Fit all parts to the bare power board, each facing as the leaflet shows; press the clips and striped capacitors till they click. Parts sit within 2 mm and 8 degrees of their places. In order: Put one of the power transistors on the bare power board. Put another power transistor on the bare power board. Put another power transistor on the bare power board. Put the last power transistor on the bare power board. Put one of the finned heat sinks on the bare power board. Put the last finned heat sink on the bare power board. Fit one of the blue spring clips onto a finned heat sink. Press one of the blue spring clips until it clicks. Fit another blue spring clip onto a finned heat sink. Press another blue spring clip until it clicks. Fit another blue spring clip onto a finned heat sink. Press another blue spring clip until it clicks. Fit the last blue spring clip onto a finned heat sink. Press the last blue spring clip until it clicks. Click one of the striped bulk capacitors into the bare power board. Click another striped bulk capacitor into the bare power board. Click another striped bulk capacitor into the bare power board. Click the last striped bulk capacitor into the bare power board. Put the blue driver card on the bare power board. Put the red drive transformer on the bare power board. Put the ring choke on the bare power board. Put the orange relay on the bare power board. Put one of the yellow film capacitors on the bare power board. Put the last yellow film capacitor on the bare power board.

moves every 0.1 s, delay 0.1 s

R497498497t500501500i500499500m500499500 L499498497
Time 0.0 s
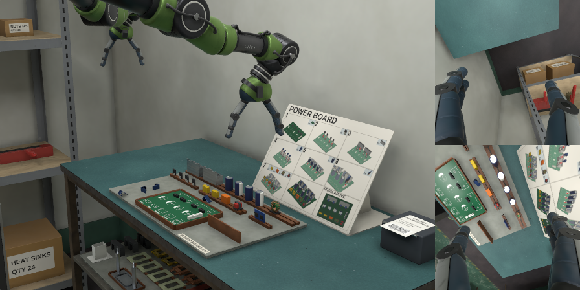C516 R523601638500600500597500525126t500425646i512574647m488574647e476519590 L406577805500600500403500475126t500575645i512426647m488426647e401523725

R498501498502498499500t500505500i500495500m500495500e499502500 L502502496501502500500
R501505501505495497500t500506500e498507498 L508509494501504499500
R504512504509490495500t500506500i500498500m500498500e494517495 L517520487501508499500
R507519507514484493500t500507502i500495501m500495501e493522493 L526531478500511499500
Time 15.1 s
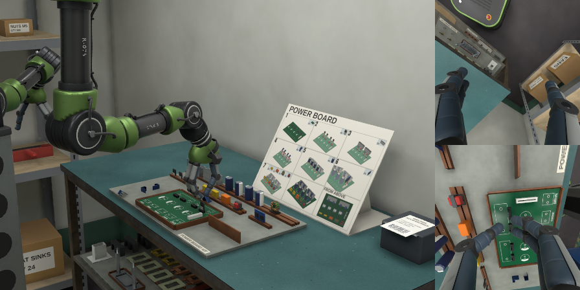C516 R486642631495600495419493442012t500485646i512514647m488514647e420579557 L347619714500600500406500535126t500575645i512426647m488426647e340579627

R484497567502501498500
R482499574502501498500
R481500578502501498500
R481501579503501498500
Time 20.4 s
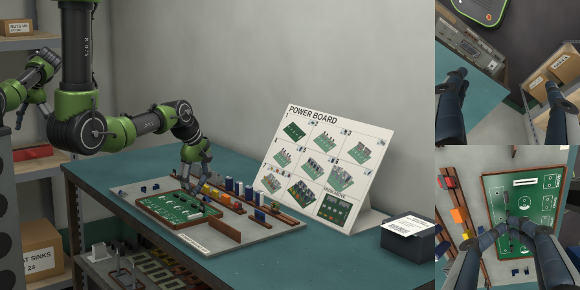C516 R481644635495600498417495444000t500491645i512508646m488508646e420579556 L347619714500600500406500535126t500575645i512426647m488426647e340579627

hold
hold
hold
hold
hold
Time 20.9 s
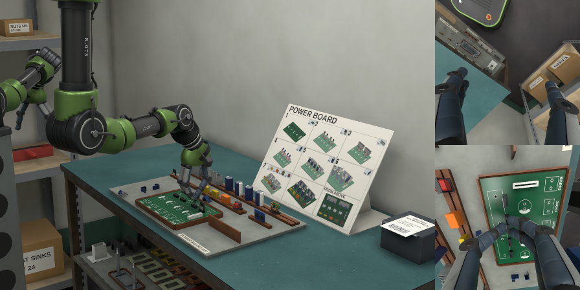C516 R481646634496600497417495444000t500491645i512508646m488508646e420579556 L347619714500600500406500535126t500575645i512426647m488426647e340579627

R500501499499498501500
R501503499499497502500
R501505499
R500506500499498501500
R500506500
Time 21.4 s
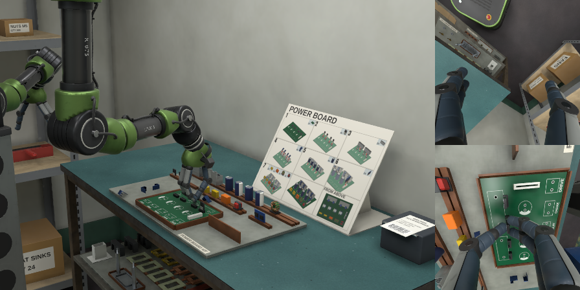C516 R481647634494600496419493442000t500491645i512508646m488508646e421579557 L347619714500600500406500535126t500575645i512426647m488426647e340579627

R499506500
R499506499
R499506499
Rt500504499
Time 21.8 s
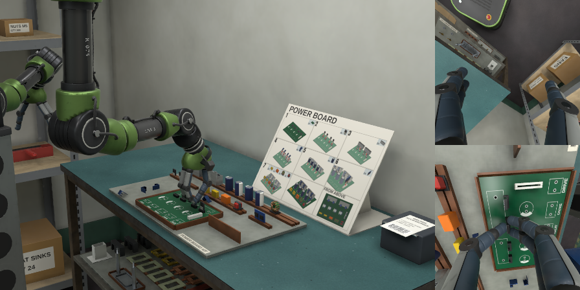C516 R481649634494600495419492441000t500491645i512508646m488508646e421579557 L347619714500600500406500535126t500575645i512426647m488426647e340579627

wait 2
R500501499t500503499i500496499m500496499
R500500499t500501500i500499500m500499500
Rt500499500i500501500m500501500
Rt500498500i500502500m500502500
Rt500496500i500503500m500503500
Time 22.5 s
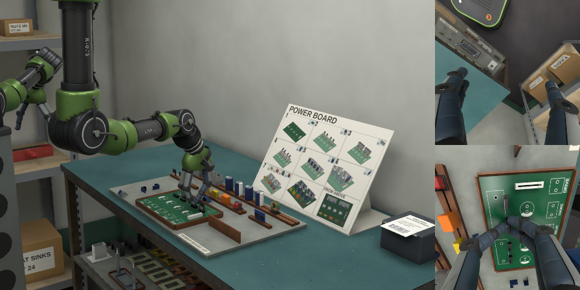C516 R481650635494600495419492441001t500491645i512509647m488509647e421579557 L347619714500600500406500535126t500575645i512426647m488426647e340579627

Rt500496500i500504500m500504500
hold
Rt500498500
R499498499
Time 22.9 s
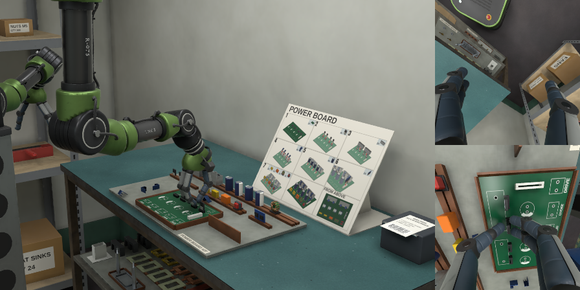C516 R481650634494600495419492441009t500487645i512513647m488513647e421579557 L347619714500600500406500535126t500575645i512426647m488426647e340579627

R499492499t500499500
R499485500t500499500i500501500m500501500
R498480505t500499500
R497479512t500499500
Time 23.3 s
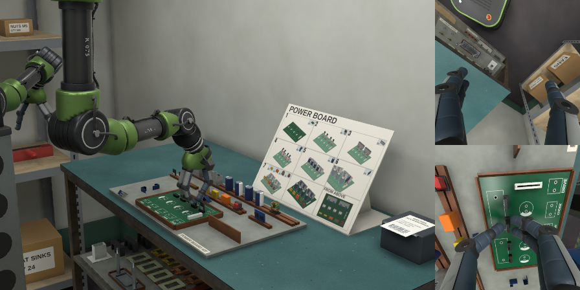C516 R481648634494600495419492441011t500485645i512514647m488514647e421579557 L347619714500600500406500535126t500575645i512426647m488426647e340579627

R494482526501500499500
R491486540
R487492555501501498500
R484496567502501498500
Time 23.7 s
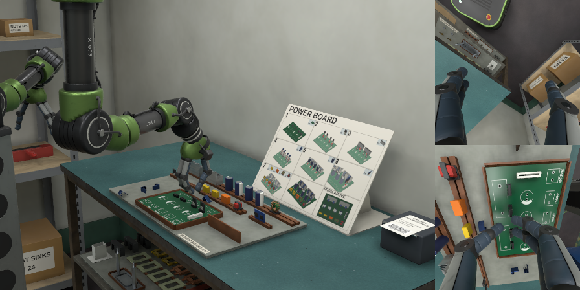C516 R480643641495600496419493441013t500485645i512514647m488514647e423579560 L347619714500600500406500535126t500575645i512426647m488426647e340579627

R482499575502501498500
R481500578502501498500
R481500578502501498500
R481500576503501498500
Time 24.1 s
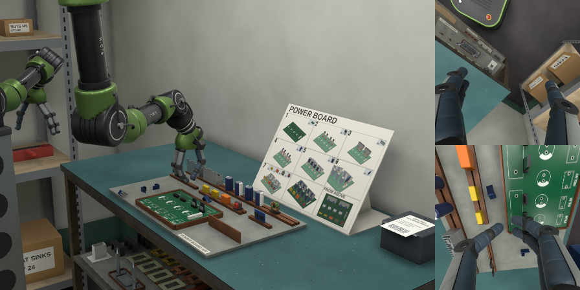C516 R475642663497600497419496442013t500485645i512514647m488514647e430579575 L347619714500600500406500535126t500575645i512426647m488426647e340579627

R483501571503501498500
R484501563
R487503552502501499500
R490504541
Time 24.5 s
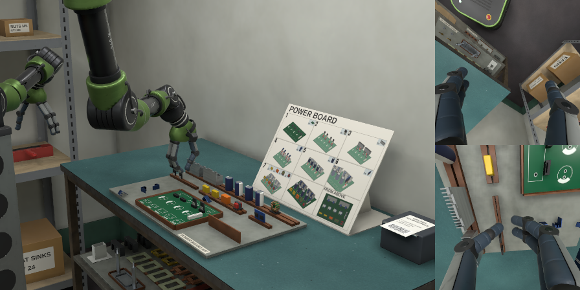C516 R470643686499600499418499443013t500485645i512514647m488514647e434575594 L347619714500600500406500535126t500575645i512426647m488426647e340579627

R493507527
R496509515
hold
R500504501
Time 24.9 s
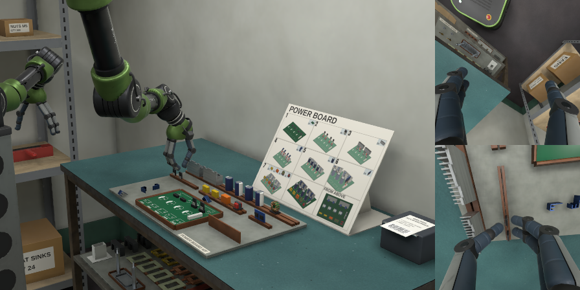C516 R467645697500600500417500443013t500485645i512514647m488514647e435570605 L347619715500600500406500535126t500575645i512426647m488426647e340579626

R500501499
hold
hold
R500504499
R501508499
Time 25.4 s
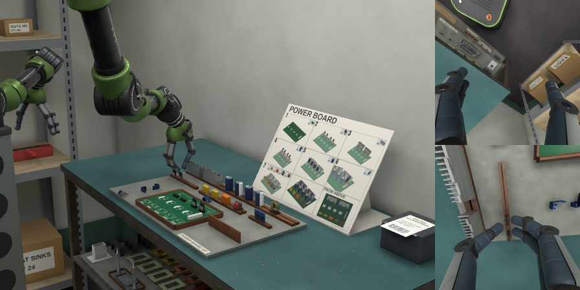C516 R467646698500600500418500443013t500485645i512514647m488514647e435570606 L347619714500600500406500535126t500575645i512426647m488426647e340579626

R501511498500500499500
R501512498
R501511498
R500509499
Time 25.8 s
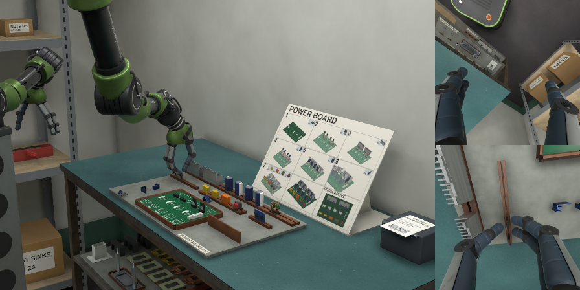C516 R467649698500600500418500443013t500485645i512514647m488514647e435569606 L347619714500600500406500535126t500575645i512426647m488426647e340579626

R500506499
R500503499
hold
Rt500504500i500495500m500495500
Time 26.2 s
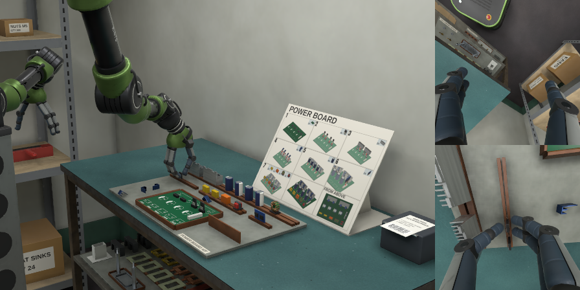C516 R467652698501600500418500443013t500485645i512514647m488514647e435569607 L347619714500600500406500535126t500575645i512426647m488426647e340579626

Rt500505500i500494500
Rt500505500m500494500
Rt500505500i500494500m500494500
Rt500505500i500494500m500494500
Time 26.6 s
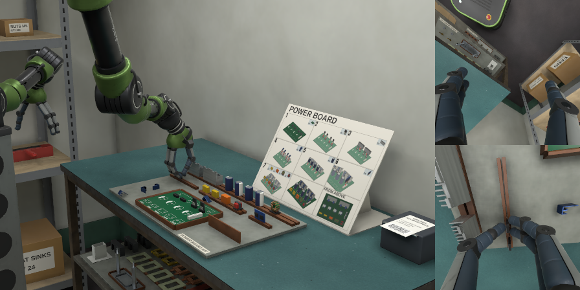C516 R467652698501600500418500443004t500489645i512510647m488510647e435569607 L347619714500600500406500535126t500575645i512426647m488426647e340579626

Rt500502499i500498499m500498499
Rt500504497i500496497m500497497
Rt500505497m500496497
Rt500507498i500495498m500495498
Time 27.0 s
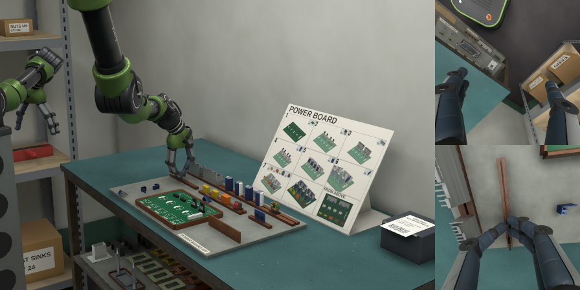C516 R467652698501600500418500443001t500490646i512508647m488508647e435569607 L347619714500600500406500535126t500575645i512426647m488426647e340579626

hold
Rt500506498
hold
hold
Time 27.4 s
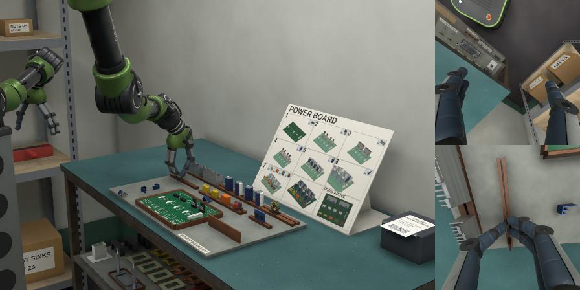C516 R467652698501600500418500443000t500491646i512508647m488508647e435569607 L347619714500600500406500535126t500575645i512426647m488426647e340579626

R500491498
R500482497
R501472492
R501468485500500501500
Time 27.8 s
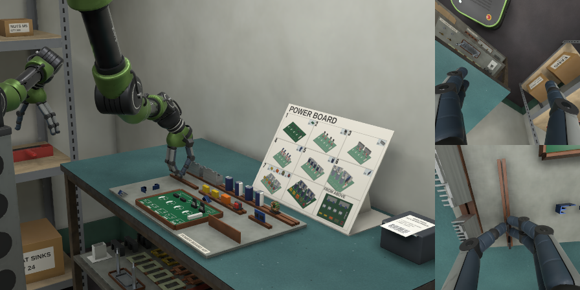C516 R467650698501600500418501443000t500491645i512508647m488508647e435569606 L347619715500600500406500535126t500575645i512426647m488426647e340579626

R503470471499500501500
R504476456
R506486439498500501500
R507494427498500502500
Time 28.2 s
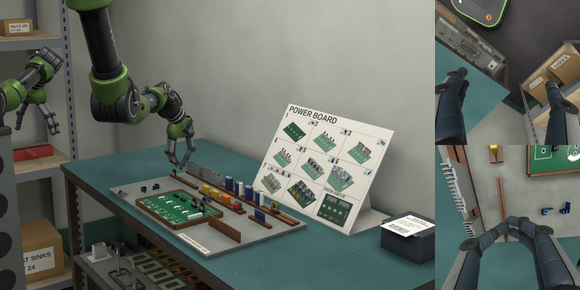C516 R468641691500600500417500444000t500491645i512508647m488508647e434573597 L347619715500600500406500535126t500575645i512426647m488426647e340579626

R508501420
R508504420498500502500
R507505426
R506506436
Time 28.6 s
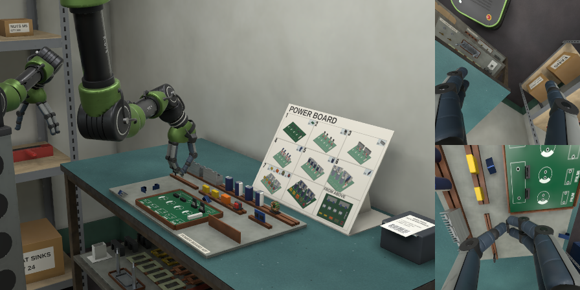C516 R471640668498600498417497444000t500491645i512508647m488508647e430579577 L347619714500600500406500535126t500575645i512426647m488426647e340579626

R505508448499500501500
R503509461
R502512475
R501513487499499500500
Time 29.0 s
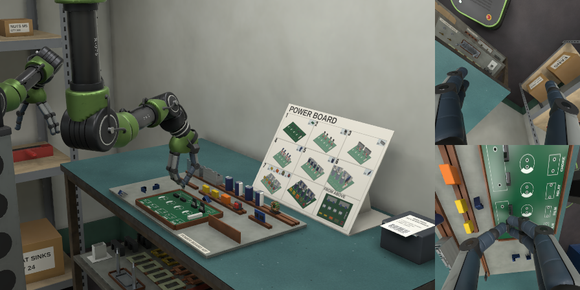C516 R472642650497600497418496444000t500491645i512508647m488508647e425579562 L347619714500600500406500535126t500575645i512426647m488426647e340579627

R500511494
hold
hold
hold
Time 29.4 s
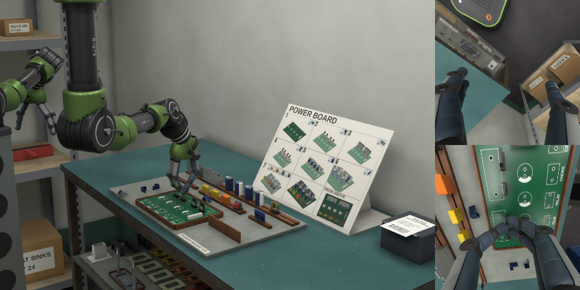C516 R473646647497600497418495443000t500491645i512508647m488508647e425579561 L347619714500600500406500535126t500575645i512426647m488426647e340579627

hold
hold
R500500499500501500500
R500501500
R500503500500502500500
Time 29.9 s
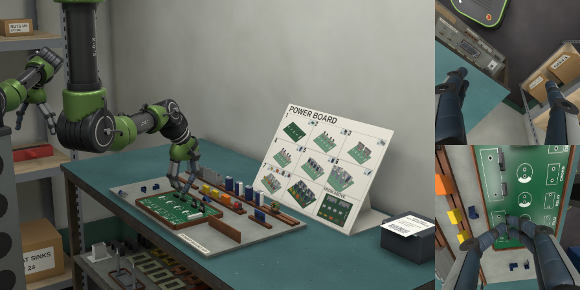C516 R473646647497600496418495443000t500491645i512508647m488508647e425579561 L347619714500600500406500535126t500575645i512426647m488426647e340579627

R500505500
R500506499
R500506499
R500505499
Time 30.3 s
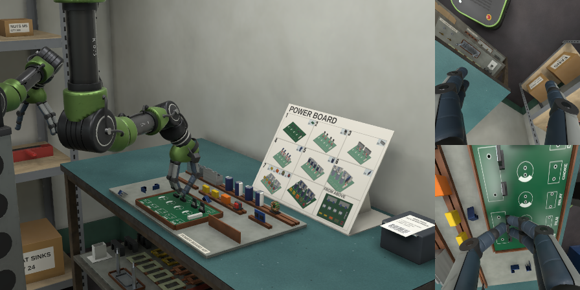C516 R473648647496600496417495444000t500491645i512508647m488508647e425579561 L347619714500600500406500535126t500575645i512426647m488426647e340579627

R500505499
R499505499
R499504499
hold
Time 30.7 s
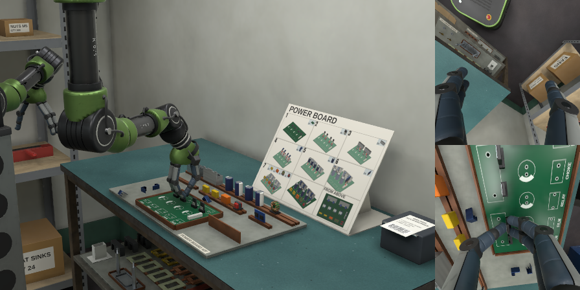C516 R473650647497600496417495444000t500491645i512508647m488508647e425579561 L347619714500600500406500535126t500575645i512426647m488426647e340579627

hold
hold
R500500499t500502499i500497499m500497499
Rt500500501i500499500m500499500
Rt500499500i500502500m500502500
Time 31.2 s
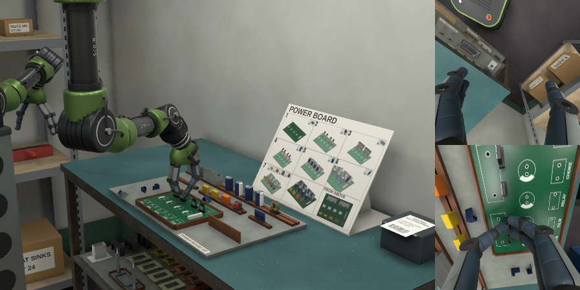C516 R473650647497600496417495444000t500491645i512508647m488508647e425579561 L347619714500600500406500535126t500575645i512426647m488426647e340579627

Rt500497500i500503500m500503500
Rt500496500i500504500m500504500
Rt500495500i500505500m500505500
Rm500503500
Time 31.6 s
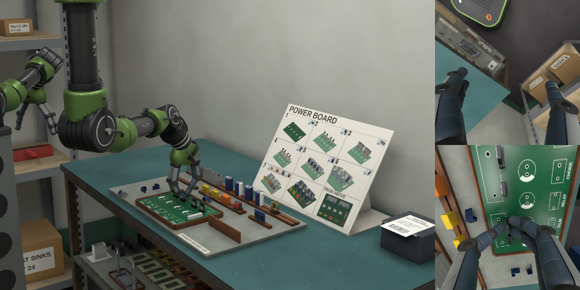C516 R473650647497600496417495444007t500488646i512511647m488512647e425579561 L347619714500600500406500535126t500575645i512426647m488426647e340579627

Ri500502500
R499498499
R499491499
R499484500m500501500
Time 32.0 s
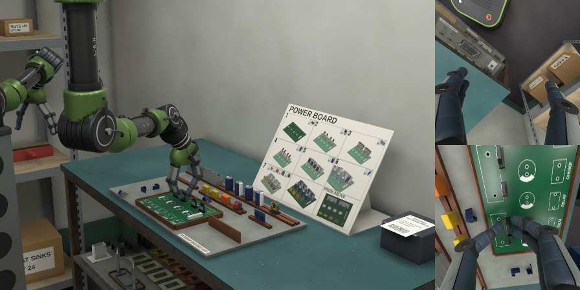C516 R473650647497600496417495444012t500485646i512514647m488514647e425579561 L347619714500600500406500535126t500575645i512426647m488426647e340579627

R498478507
R497478517
R494480534501500499500
R490485551
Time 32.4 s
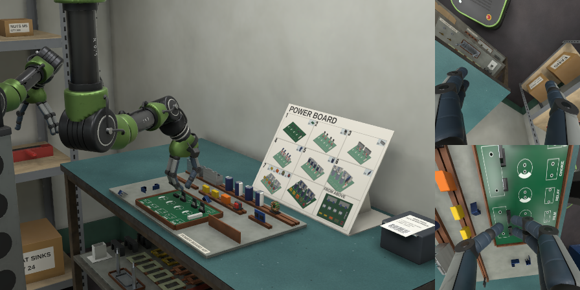C516 R472643650497600497417495444012t500485646i512514647m488515647e425579562 L347619714500600500406500535126t500575645i512426647m488426647e340579627

R487490567501500499500
R484494578501500499500
R483496584502500499500
R483497585502499499500
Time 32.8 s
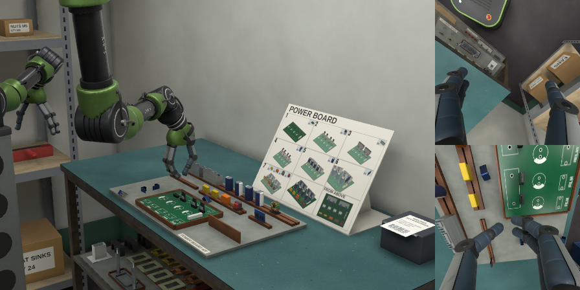C516 R469641671498600497417497444012t500485646i512514647m488515647e430579577 L347619714500600500406500535126t500575645i512426647m488426647e340579627

R484498581502499499500
R485500574502499499500
R487505561502500499500
R490509546
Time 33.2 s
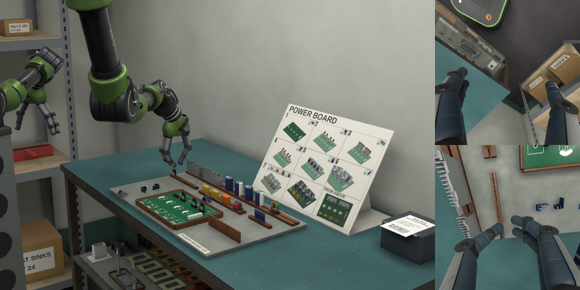C516 R464641696499600498417499444012t500485646i512514647m488515647e433572600 L347619715500600500406500535126t500575645i512426647m488426647e340579626

R494513529
R497514515
R499511505
hold
